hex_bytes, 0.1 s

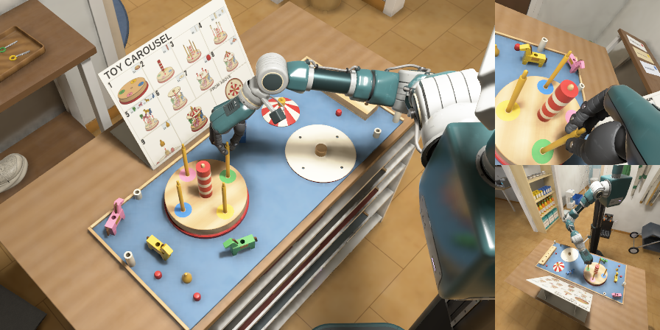R -39 1020 751, -1 100 -6, -96 -2 -29, 0, tips 15 40 125, 24 58 126, 6 52 126, -10 42 60, -22 40 54. Base. Camera 1193, 1 83 56, 100 -1 0

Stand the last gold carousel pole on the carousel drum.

7FB804830800800800FFF800800800800800800800800800800800800800800800800800800
